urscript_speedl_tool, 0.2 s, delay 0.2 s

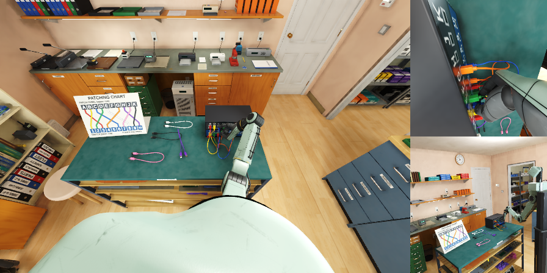R 103 681 612, -73 26 63, 0 93 -37, 0, tips 15 51 147, 22 74 151, 8 54 76, -13 51 67. Base. Head 30 52. Camera 1677, 0 79 62, 100 0 0

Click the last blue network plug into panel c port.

speedl(in_tool([-0.014, 0.002, 0.011, 0.06, 0.40, -0.01]), a=5)
rq_move(255)
set_thumb([0.000, 0.000, 0.000])
set_index([0.000, 0.000, 0.000])
set_middle([0.000, 0.000, 0.000])
set_ring([0.000, 0.000, 0.000])
set_base([0.000, 0.000, 0.00])
set_head([0.00, 0.00])
